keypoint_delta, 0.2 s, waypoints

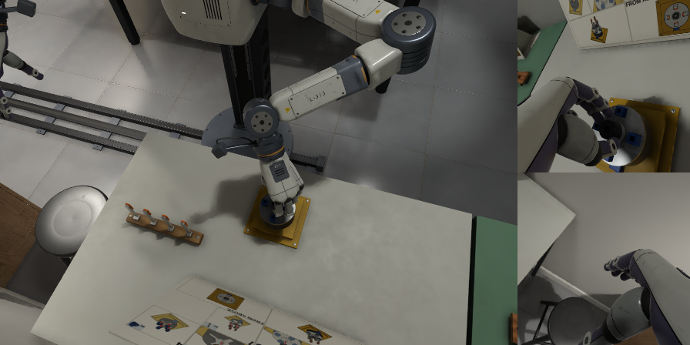R -563 544 520, 0 100 0, -32 0 -95, 96, tips 15 -12 123, 21 106 124, 4 106 125, -13 107 122, -28 104 102. L -6 744 330, -1 100 0, -41 0 91, 27, tips 15 -26 125, 24 -67 126, 6 -67 126, -10 -40 66, -21 -39 60. Camera 834, -6 87 48, 100 7 0

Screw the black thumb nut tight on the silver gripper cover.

R500500500500500500500500500 L499500499482500492522500512t500500500i500500500m500500500r500500499l500500500
